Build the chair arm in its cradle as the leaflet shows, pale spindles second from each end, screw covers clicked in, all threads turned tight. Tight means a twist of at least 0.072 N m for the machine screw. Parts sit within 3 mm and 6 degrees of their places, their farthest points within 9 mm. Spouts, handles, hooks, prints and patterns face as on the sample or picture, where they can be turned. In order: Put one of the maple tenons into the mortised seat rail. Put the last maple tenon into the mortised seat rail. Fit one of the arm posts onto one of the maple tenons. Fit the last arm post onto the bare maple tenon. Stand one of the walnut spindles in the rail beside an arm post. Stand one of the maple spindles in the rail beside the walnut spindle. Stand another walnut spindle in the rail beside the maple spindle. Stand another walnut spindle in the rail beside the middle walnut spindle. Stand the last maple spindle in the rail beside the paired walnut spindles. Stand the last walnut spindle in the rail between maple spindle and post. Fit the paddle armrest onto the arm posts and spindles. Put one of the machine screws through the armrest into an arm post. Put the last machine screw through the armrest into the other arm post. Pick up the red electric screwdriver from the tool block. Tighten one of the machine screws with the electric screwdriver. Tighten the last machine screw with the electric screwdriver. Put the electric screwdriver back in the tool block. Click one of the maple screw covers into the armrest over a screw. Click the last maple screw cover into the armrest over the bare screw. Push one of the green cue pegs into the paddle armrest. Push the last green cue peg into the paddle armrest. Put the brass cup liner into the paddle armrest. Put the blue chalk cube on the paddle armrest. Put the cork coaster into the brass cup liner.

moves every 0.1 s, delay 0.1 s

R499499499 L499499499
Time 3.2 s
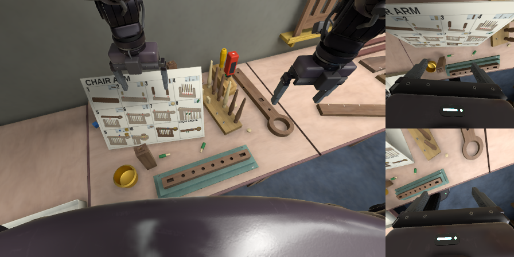C559 R572587327500600500600500505110e611501263 L465589341500600500600500505110e413506288

B500500503
B500500513
B500500525
B500500537
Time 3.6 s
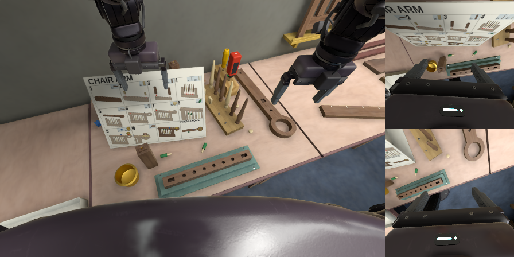C559 R572587327500600500600500505110e611501262 L465589341500600500600500505110e413506289

B500500548
R498499498 L498500498 B500500558
B500500565
B500500570
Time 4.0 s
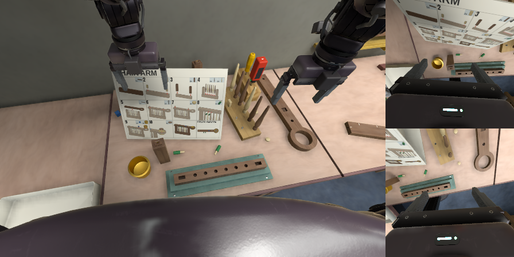C559 R572587326500600500600500505110e612501260 L465589341500600500600500505110e415506290

B500500573
B500500575
B500500574
B500500571
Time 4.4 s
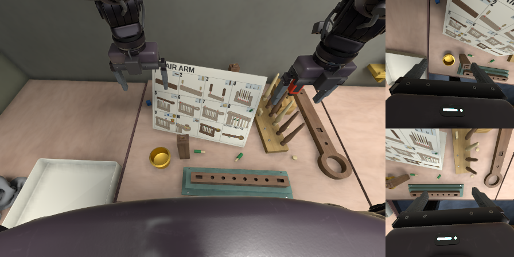C559 R572587326500600500600500505110e612501260 L465589341500600500600500505110e415506291

B500500566
B500500559
B500500550
B500500540
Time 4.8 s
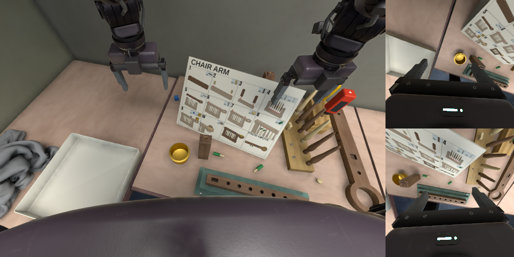C559 R573587326500600500600500505110e612501261 L465589341500600500600500505110e415506290

B500500528
B500500516
hold
hold
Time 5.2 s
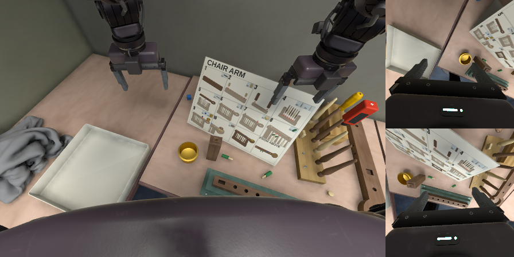C559 R573587326500600500600500505110e611501263 L465589341500600500600500505110e413506288

hold
hold
hold
hold
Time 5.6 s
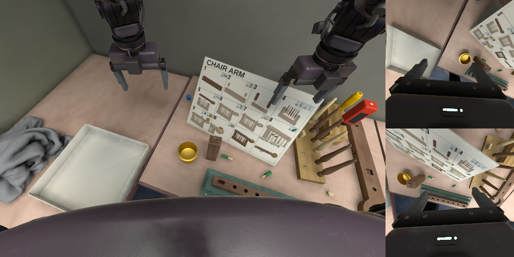C559 R572587326500600500600500505110e611501263 L465589341500600500600500505110e413506288

R506490495503498498460
R513479492506495497460e499490477
R518468491508491497460e499487466
R521459493509489498460e497487462
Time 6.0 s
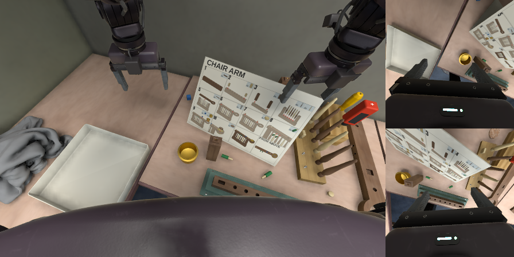C559 R576581325502600506599497510097e612499257 L465589340500600500600500505110e413506288

R517455500509488500460e496490467
R512456507509488501468
R505465510507490502500
R500476509504493502500
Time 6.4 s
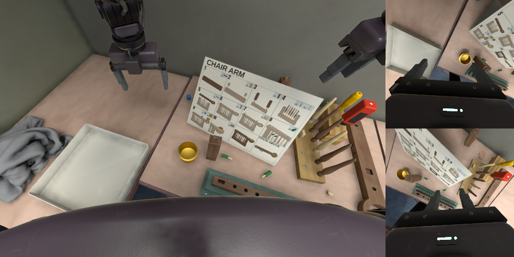C559 R583563327499598520596495527044e612496243 L465589341500600500600500505110e413506289

R498487505502496501500
hold
hold
hold
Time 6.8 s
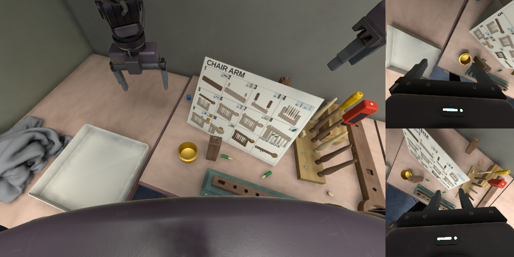C559 R583558328496597522595496532044e611495241 L465589341500600500600500505110e413506288

hold
hold
R499499498
hold
hold
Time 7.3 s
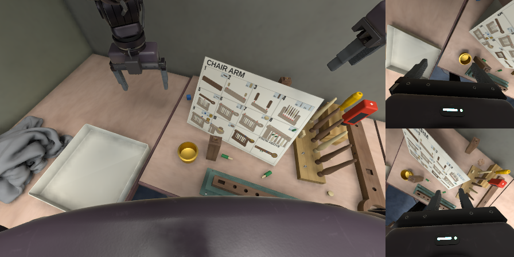C559 R583558328496597522595496532044e611495241 L465589341500600500600500505110e413506288

R498499498
hold
hold
R500499499
R503499500501500500500
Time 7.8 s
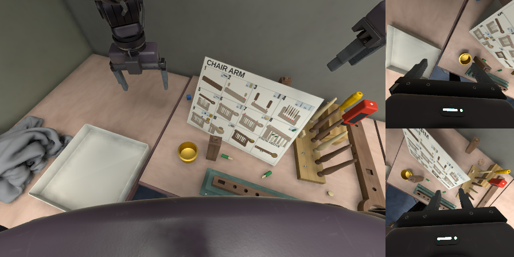C559 R583558328496597522595496532044e611496241 L465589341500600500600500505110e413506288

R507499501502500501500
R512498502503500502500
R518498503504500502500
R524500504504500503500
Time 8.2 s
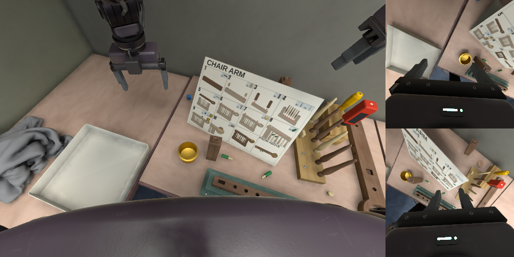C559 R586558329495597525595497532044e613498239 L465589341500600500600500505110e413506288

R529502505505500503500
R533506505505499503500
R536510505505499504500
R538515504506498504500
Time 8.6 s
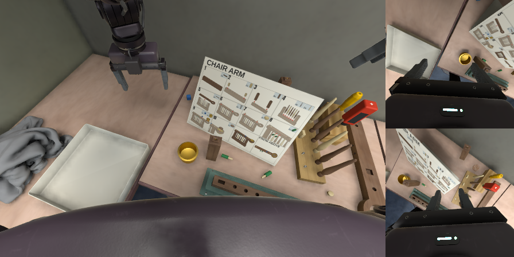C559 R599559332490594531595499533044e619505236 L465589341500600500600500505110e413506288

R538521503505497503500e517530497
R537528503504497502500e516532501
R534536504504495502500e515535504
R528543505503493501500e514537507
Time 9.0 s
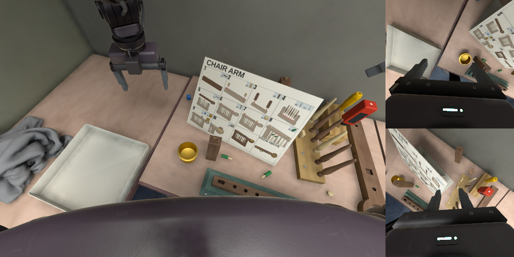C559 R616569334483591538593503537044e626518234 L465589341500600500600500505110e413506289

R522550505501492500500e512538512
R515555505500490499500e510539516
R507557507500487498500e507538521
R500558508499484496500e505536526
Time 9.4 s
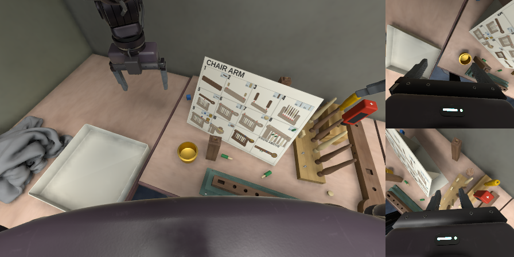C559 R627591337476590537587503549044e631534238 L465589341500600500600500505110e412506288

R494558508498482495500
R489554510498480494500
R486552510497479492500e496528535
R485546511497478491500e493520537
